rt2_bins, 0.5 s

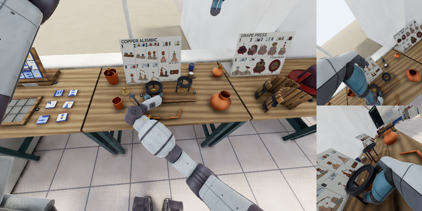R 718 82 34, 91 14 -40, 15 -99 -1, 32, tips 22 22 153, 21 95 155, 9 54 88. L 594 -90 549, 0 0 -100, -100 0 0, 119, tips 21 14 152, 30 -130 154, 6 -130 154. Base. Head 5 55. Camera 200 6 624, 58 5 -82, 9 -100 0

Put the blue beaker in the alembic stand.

0 92 122 131 126 128 132 185 127 128 128 128 128 128 128 129 129 128 128 128 128 128 128 0 128 128 128 128 128 128 128 128 128 128 128 128 128 128
